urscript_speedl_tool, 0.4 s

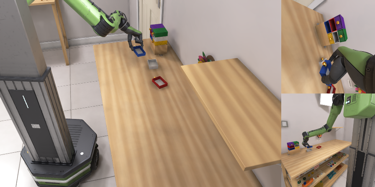R -27 789 1369, 19 83 -52, 87 10 48, 32, tips 15 14 124, 15 78 126, 6 45 65, -10 42 58. Base. Camera 895, 0 65 76, 100 1 0

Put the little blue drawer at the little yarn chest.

speedl(in_tool([-0.001, 0.001, 0.001, 0.00, 0.00, 0.00]), a=5)
rq_move(209)
set_thumb([0.000, 0.000, 0.000])
set_index([0.000, 0.000, 0.000])
set_middle([0.000, 0.000, 0.000])
set_ring([0.000, 0.000, 0.000])
set_base([0.011, 0.001, 0.331])
